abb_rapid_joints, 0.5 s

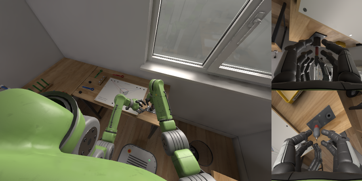R joints -30 1 54 49 132 132 -72, 485 39 111, 0 0 -100, -58 -81 0, 24, tips 18 -20 146, 18 20 146, -18 20 146, -18 -20 146. L joints 9 -21 23 99 72 -100 -126, 458 93 75, 36 -61 -71, 86 51 0, 24, tips 18 20 147, 18 -20 147, -18 -20 147, -18 20 147. Torso joints 770. Base. Camera 101 28 807, 55 21 -81, 36 -93 0
T_ROB_R: MoveAbsJ [-30.5,1.4,53.9,49.2,131.5,131.8,-72.1], vmax, fine, tool0;
T_ROB_R: g_MoveTo 23.8;
T_ROB_R: Set_thumb [18.1,-19.6,146.2];
T_ROB_R: Set_index [18.4,20.2,146.1];
T_ROB_R: Set_middle [-18.4,19.7,146.4];
T_ROB_R: Set_ring [-18.4,-19.6,146.5];
T_ROB_L: MoveAbsJ [9.4,-20.6,22.7,98.7,72.2,-99.8,-126.4], vmax, fine, tool0;
T_ROB_L: g_MoveTo 23.7;
T_ROB_L: Set_thumb [18.4,19.9,146.8];
T_ROB_L: Set_index [18.4,-19.8,146.7];
T_ROB_L: Set_middle [-18.4,-19.6,146.9];
T_ROB_L: Set_ring [-18.4,19.8,146.7];
Set_torso [769.7];
Set_base [0.0,0.0,0.0];

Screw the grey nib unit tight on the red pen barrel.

T_ROB_R: MoveAbsJ [-28.4,-4.8,64.8,41.7,134.7,127.0,-136.2], vmax, fine, tool0;
T_ROB_R: g_MoveTo 24.0;
T_ROB_R: Set_thumb [18.1,-20.0,146.2];
T_ROB_R: Set_index [18.4,20.4,146.7];
T_ROB_R: Set_middle [-18.4,19.5,146.4];
T_ROB_R: Set_ring [-18.4,-19.1,146.8];
T_ROB_L: g_MoveTo 23.9;
T_ROB_L: Set_thumb [18.4,19.5,147.0];
T_ROB_L: Set_index [18.4,-19.4,147.1];
T_ROB_L: Set_middle [-18.4,-19.8,146.8];
T_ROB_L: Set_ring [-18.4,19.2,146.8];
Set_base [0.0,-0.1,0.0];
